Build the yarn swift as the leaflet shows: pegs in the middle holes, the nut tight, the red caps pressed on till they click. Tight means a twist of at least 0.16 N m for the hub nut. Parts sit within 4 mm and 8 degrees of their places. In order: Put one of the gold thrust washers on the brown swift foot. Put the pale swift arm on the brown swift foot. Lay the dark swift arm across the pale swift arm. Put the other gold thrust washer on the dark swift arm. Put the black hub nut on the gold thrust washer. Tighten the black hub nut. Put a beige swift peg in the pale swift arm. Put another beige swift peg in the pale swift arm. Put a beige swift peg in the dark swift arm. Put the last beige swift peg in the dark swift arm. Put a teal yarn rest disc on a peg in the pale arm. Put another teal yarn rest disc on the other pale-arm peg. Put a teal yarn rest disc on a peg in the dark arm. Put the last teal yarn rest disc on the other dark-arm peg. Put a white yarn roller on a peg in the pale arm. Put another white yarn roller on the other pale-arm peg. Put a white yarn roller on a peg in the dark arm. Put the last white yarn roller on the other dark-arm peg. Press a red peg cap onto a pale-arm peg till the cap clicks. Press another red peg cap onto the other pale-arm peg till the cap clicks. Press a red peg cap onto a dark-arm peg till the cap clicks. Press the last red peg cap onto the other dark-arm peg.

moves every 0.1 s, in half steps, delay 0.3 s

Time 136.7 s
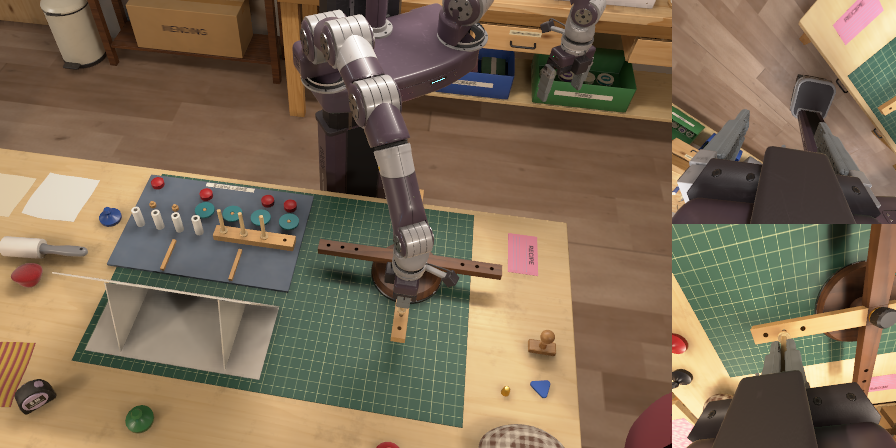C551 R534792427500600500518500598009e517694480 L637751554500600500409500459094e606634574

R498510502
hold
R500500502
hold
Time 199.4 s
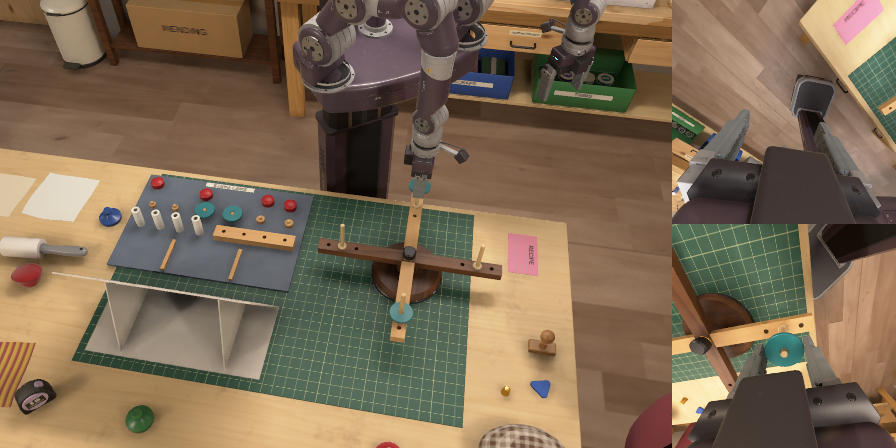C551 R551788509500600500519500598053e542662515 L638751555500600500409500459094e606634574

R498514500
R496528500
R496540500e508540494 Le498500500
R498546502e500546500 Le500500500
R498544502e498546504 Le502500500
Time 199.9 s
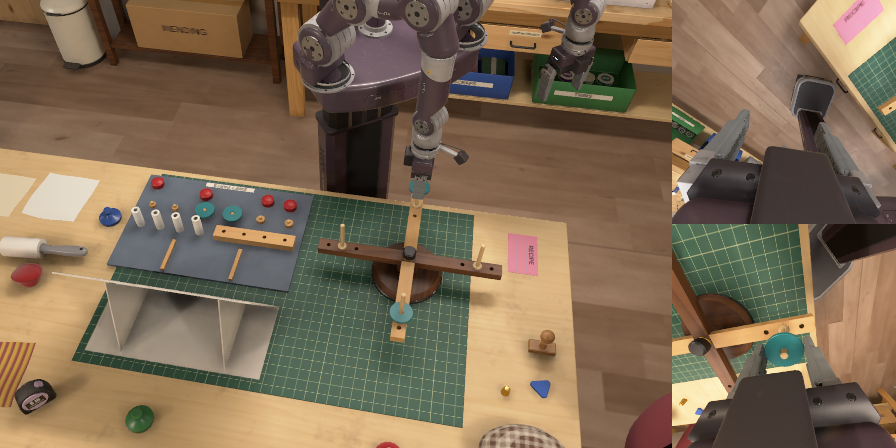C551 R550790509500600500519500598053e543664515 L638751555500600500409500459094e606634574

R496536502e498538502 Le502500496
R496526502e498526502 Le502500498
R498516500e500518500
R498510500500500500516e500512500
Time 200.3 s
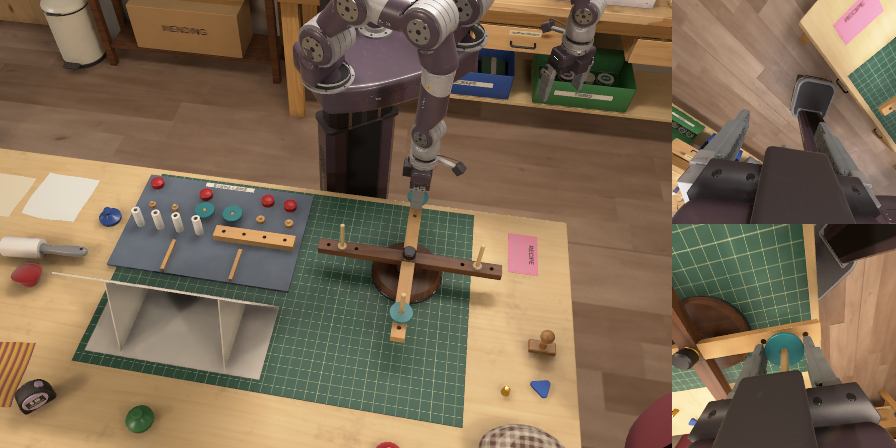C551 R550800509500600500519500598053e544673514 L638751554500600500409500459094e606634574

R498504500e498506502 Le502498500
hold
hold
R498498502
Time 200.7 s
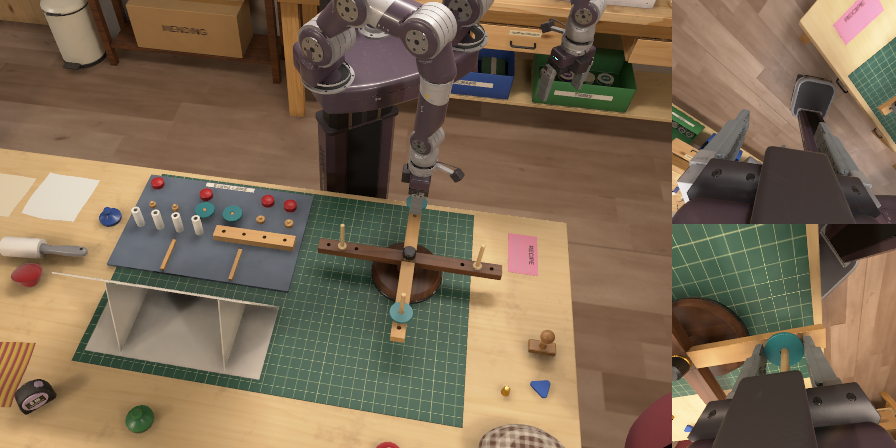C551 R550804509500600500519500598067e543678514 L638751555500600500409500459094e606635574

R498490502
R498480502
R498460500e502462498 Le498500500
R498442500e504444496 Le496500500
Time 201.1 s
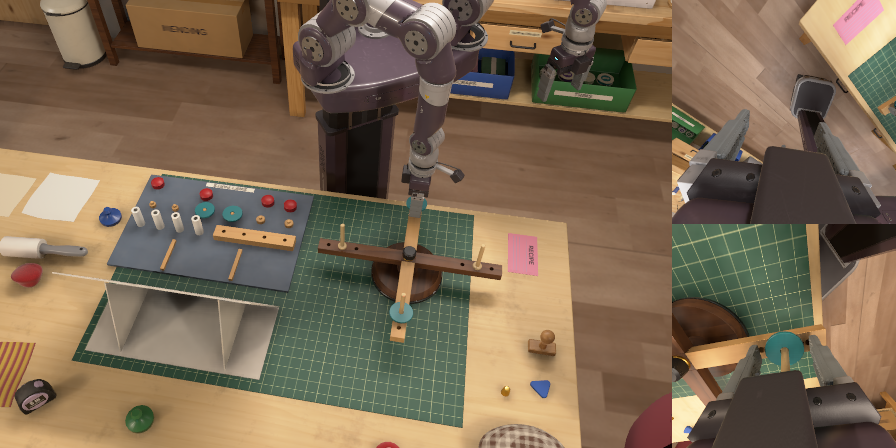C551 R550805509500600500519500598069e543678514 L638751555500600500409500459094e606634573

R496430500e502432498 Le496500500
R494426500500498500500e500426496 Le496500500
R478430489500492500500
R457442475502486500500
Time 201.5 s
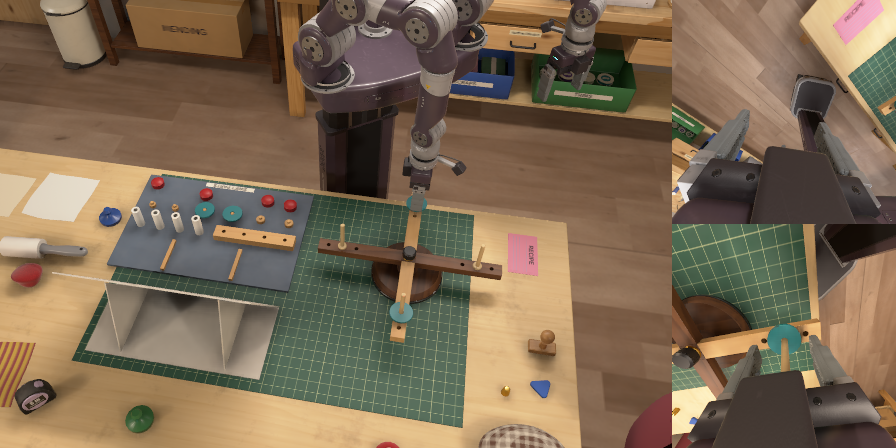C551 R551796509500600500519500598069e543670514 L638751555500600500409500459094e606634574

R433458454502478500500
R412472440502470500500
R396488431502466500500
R392498427500462500500
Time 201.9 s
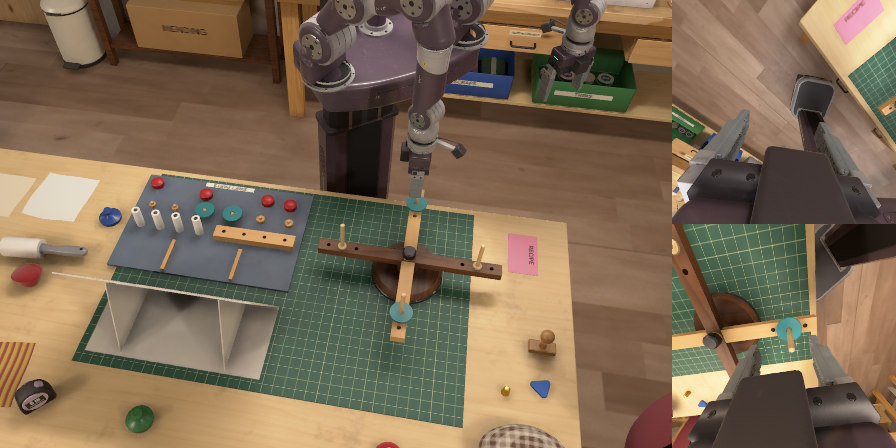C551 R546782506501600499513500599069e538656513 L638751555500600500409500459094e606634574

R386504431500460500500
R382504439500458500500
R377502451500456500500
R371500463500454500500e390506481
